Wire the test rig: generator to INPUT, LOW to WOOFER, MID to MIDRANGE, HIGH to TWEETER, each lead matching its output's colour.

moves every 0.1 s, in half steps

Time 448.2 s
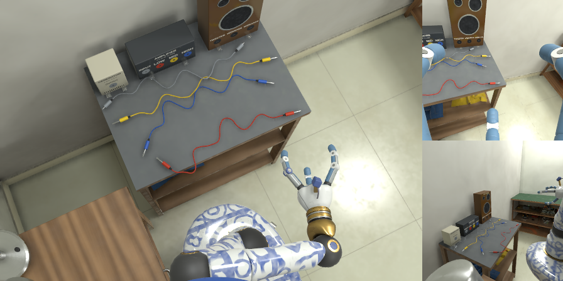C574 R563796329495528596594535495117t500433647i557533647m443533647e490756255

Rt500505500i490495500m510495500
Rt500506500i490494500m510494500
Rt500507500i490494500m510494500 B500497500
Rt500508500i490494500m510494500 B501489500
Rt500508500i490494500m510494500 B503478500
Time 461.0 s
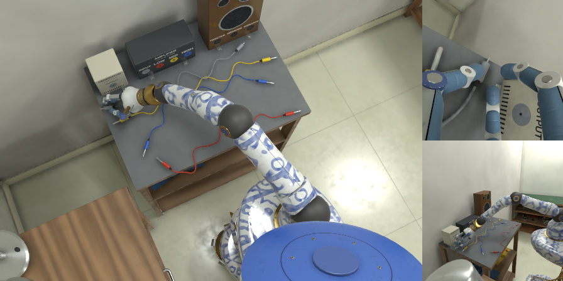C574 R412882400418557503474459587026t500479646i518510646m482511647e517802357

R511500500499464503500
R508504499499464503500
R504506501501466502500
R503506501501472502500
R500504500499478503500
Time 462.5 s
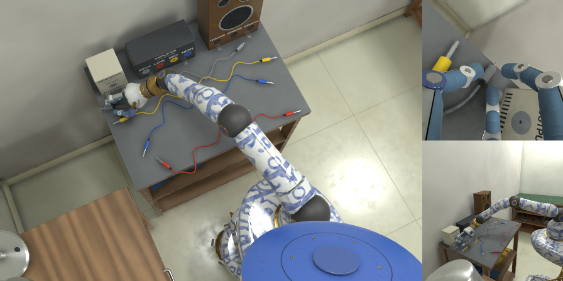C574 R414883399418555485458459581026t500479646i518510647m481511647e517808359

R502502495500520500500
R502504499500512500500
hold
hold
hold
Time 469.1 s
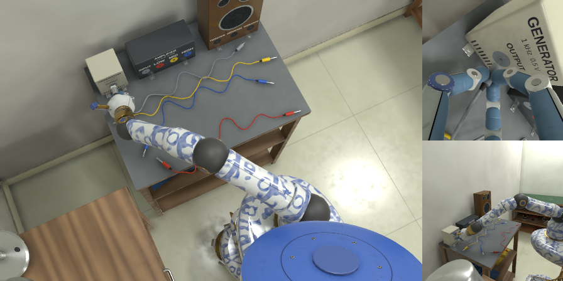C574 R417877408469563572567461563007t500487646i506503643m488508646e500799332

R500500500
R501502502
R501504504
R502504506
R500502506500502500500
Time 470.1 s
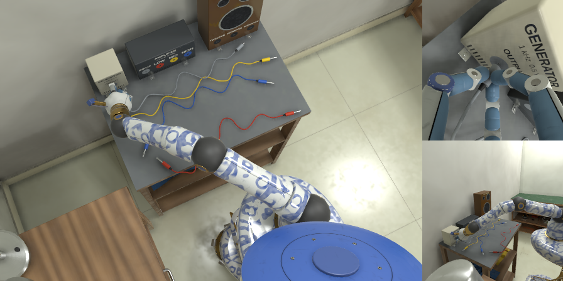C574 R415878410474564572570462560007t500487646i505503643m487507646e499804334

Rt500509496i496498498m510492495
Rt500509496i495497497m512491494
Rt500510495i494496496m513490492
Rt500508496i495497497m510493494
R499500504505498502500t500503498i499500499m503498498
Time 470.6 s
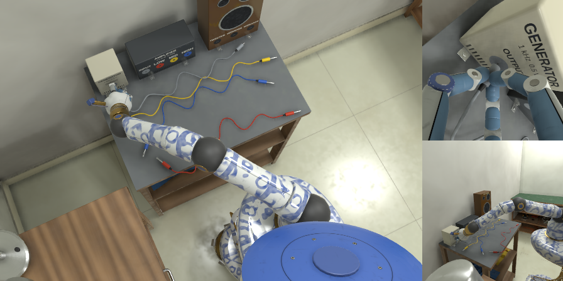C574 R416878411474564573571461559005t500487646i503502642m488507646e499805334

R501502502512498504500t500499500i501501501m499500500
R502502499517496507500t500499500i502501501m499501500
R502502495522494509500t500498500i503502501m498501500
R507504489522494509500t500498500i504502501m498501500
R509504484522496509500t500498500e474508439
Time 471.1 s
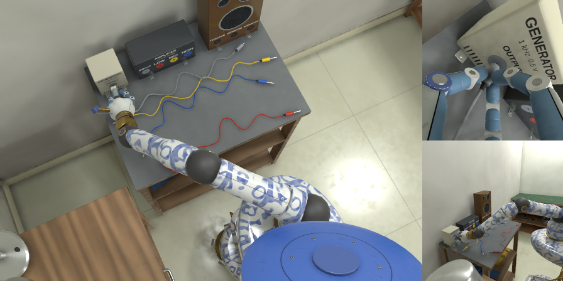C574 R417878409467548581571456555011t500484646i507504643m485509647e495803325

R509506484524496508500i502501500e475518435
R509508482525496510500i504503501
R509510482523496511500t500499501i506504503
R509512484523494511500i506504503
R506510487520494510500t500499500i505503502
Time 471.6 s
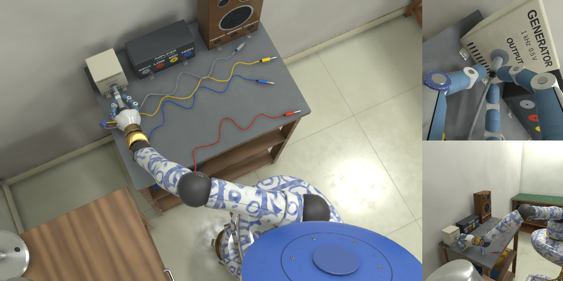C574 R419881405459526587573452549018t500482647i513508646m484509647e490810311

R506508492516496509500t500499500
R504506494510498505500i502501501
hold
hold
hold
R503502503t500505500i496497500m504497500
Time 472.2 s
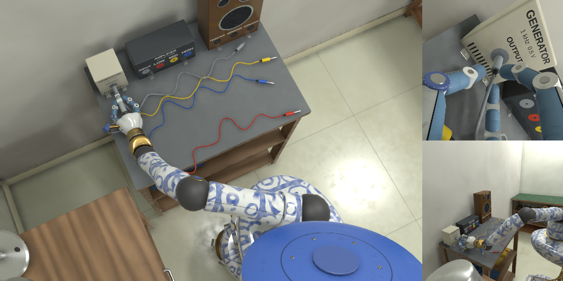C574 R419881404457520588574451547020t500482646i516509647m484509647e489813309

R503504503
R503502503t500505500i495497500m505497500
Rt500505500i495497500m505498500
R500498500t500505500i495497500m505498500
Rt500505500i495497500m505497500
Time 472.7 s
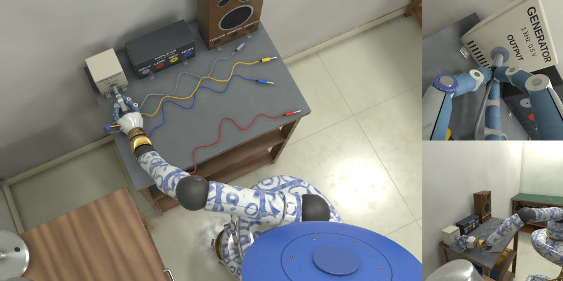C574 R420882405457520588574451547005t500490647i509505647m491506647e489814309

Rt500505500i494497499m505497499
R500498500t500505500i494496499m505497500
R499494503t500506499m506497499
R497492503t500501499i497498498m506496499
R494494508t500509496i489493494m510494494
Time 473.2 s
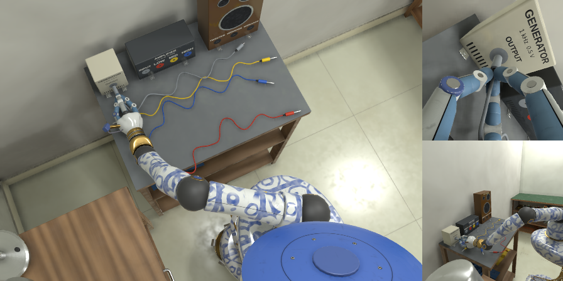C574 R419881404457520588574451547001t500492648i508505649m493504649e489813309

R494498513t500510495i487492493m511493493
R493500517
R493500522i488494494
R492500526
R492498531
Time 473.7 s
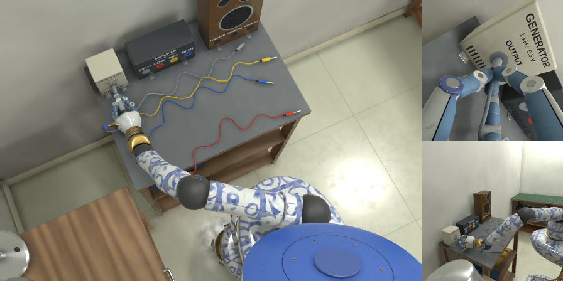C574 R418881405457520588573451547000t500492648i508503648m494502648e489814310

R491498533
R488500532
hold
hold
R495500517
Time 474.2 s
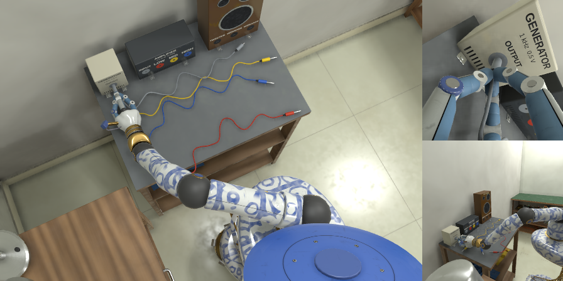C574 R418881406457520588573451547000t500493647i508504648m493503648e489815311

R500500506
R503500501
R503498497
hold
R501500502
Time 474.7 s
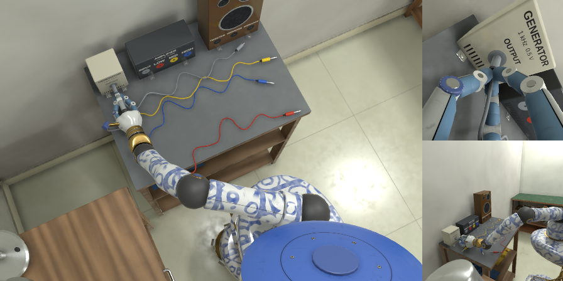C574 R419881406457520588574451547000t500492648i508503648m493502648e489813310

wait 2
R500500500t500509496m510495494
Rt500504497i494497496m505498496
Rt500493498i504503498m495504498
R499500503t500487499i510507499m489508499
R500500500t500486500i511508499m488508500
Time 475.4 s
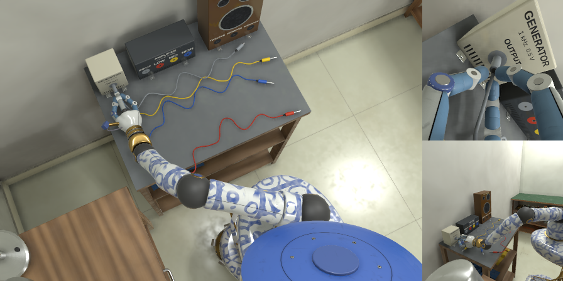C574 R418881406457520588574451547015t500483647i513507646m487507646e489813310

Rt500491500
Rt500497500
hold
R502498499
R509490495
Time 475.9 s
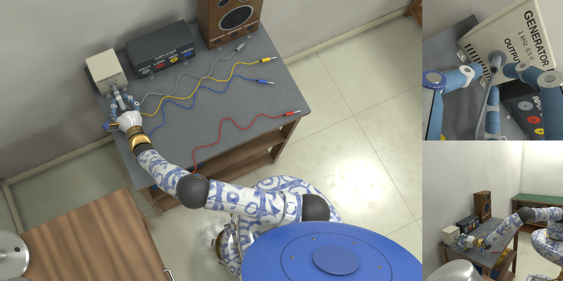C574 R419881406457520588574451547029t500478647i520511646m481511647e489813310

R518482490500502500500
R533476492497506499500
R549476502495510498500e510458486
R567476514492514496500e514452491
R581476524490518497500e518450502
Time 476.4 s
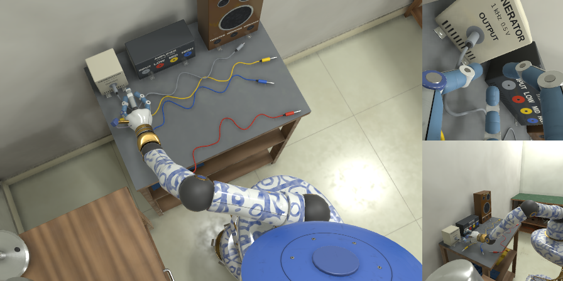C574 R432874406465524590576451543029t500478647i520511646m481511647e491803307

R593480535490520497500e521452512
R598484542490520497500e521456518
R596488544490520497500e521462522
R598490548489520498500e522466526
R597494551489520498500e521472529
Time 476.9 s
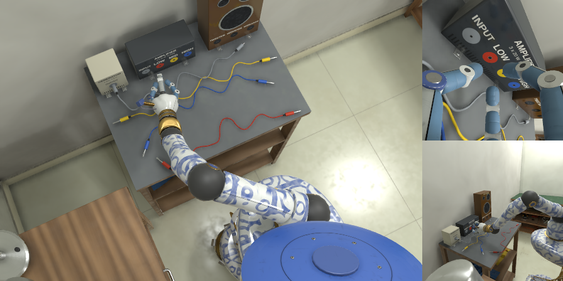C574 R459871418482534592582453533029t500478647i520511646m481511647e497791312

R597494551489520498500e520476531
R595498551490520497500
R593500554491518499500
R593502554489518500500
R594504556489518500500
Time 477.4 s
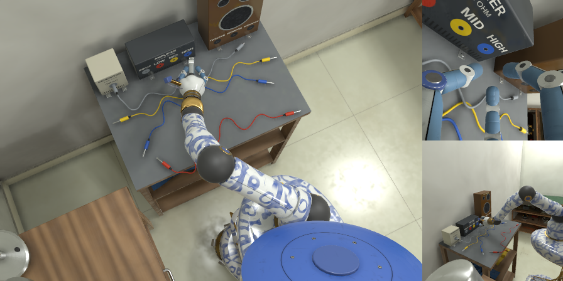C574 R486872433498543590586455523029t500478647i520511646m481511647e503786322

R592506556489518500500
R590510557489520500500
R590514557490520501500e513514542
R586518556488518502500e511520543
R578518553490518501500
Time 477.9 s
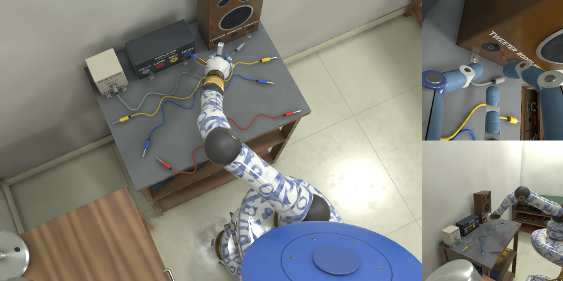C574 R510876448513552584590458512029t500478647i520511646m481511647e507788335

R565522547490518501500
R550524539490518501500
R537526532491518503500
R524526521492514503500
R514520514494510502500
